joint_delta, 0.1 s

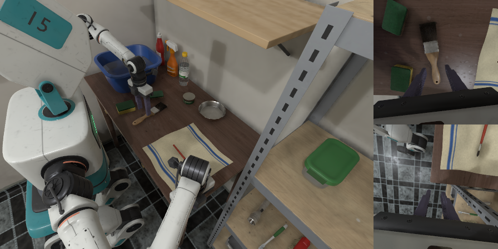R joints 112 80 -97 120 -79 101 -58, 354 -368 85, 0 0 -100, 99 14 0, 32. L joints 132 44 -126 121 -67 72 85, 378 189 65, 1 -1 -100, 35 -94 1, 58. Torso joints 194. Base. Camera 205 -567 769, 34 59 -73, 89 -45 5

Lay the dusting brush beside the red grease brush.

R500499500500499500501500 L500500497502498503503500
